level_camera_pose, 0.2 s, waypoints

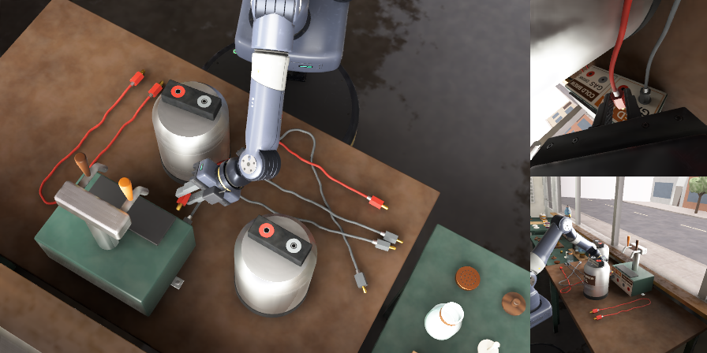R -134 1484 623, -73 69 -4, 67 70 -25, 22. Camera 1590, 3 91 41, 100 -3 0
R467871406427569496567570475022

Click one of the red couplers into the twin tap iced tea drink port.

R461872406424565498562571466001
